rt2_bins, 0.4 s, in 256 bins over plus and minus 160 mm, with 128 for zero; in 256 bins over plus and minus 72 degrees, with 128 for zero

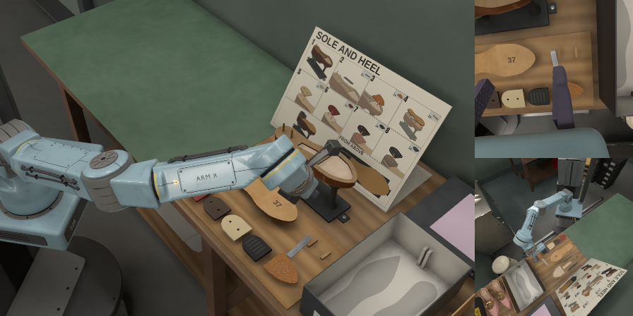R 779 -80 212, 36 42 -83, 80 -59 5, 72. Base. Camera 752 -812 1073, -12 67 -73, 98 17 0

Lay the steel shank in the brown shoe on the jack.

0 124 124 127 133 131 131 0 128 128 128
